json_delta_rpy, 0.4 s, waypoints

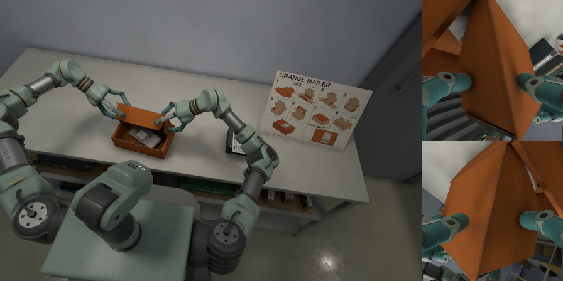R 513 47 963, -7 77 -63, -97 -20 -15, 62, tips 0 -37 147, 35 21 147, -34 20 147. L 525 221 963, -15 -76 -63, 94 -30 15, 54, tips 0 37 146, 30 -17 146, -28 -17 146. Base. Camera -68 -142 1754, 55 -1 -84, 12 -99 9

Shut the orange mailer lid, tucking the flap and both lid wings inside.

{"right": {"position": {"x": -9.8, "y": 4.5, "z": -7.8}, "rotation": {"roll": -0.7, "pitch": -4.8, "yaw": -2.6}, "grip": 0.32, "thumb": {"thumb_x": 0.0, "thumb_y": 6.2, "thumb_z": -2.0}, "index": {"index_x": -7.9, "index_y": -5.0, "index_z": -2.0}, "middle": {"middle_x": 9.0, "middle_y": -6.1, "middle_z": -3.0}}, "left": {"position": {"x": -1.3, "y": 1.9, "z": -7.7}, "rotation": {"roll": 0.0, "pitch": -4.9, "yaw": -4.1}, "thumb": {"thumb_x": 0.0, "thumb_y": -0.8, "thumb_z": 0.3}, "index": {"index_x": 1.0, "index_y": 0.0, "index_z": 0.0}, "middle": {"middle_x": -2.0, "middle_y": 1.0, "middle_z": 0.0}}}
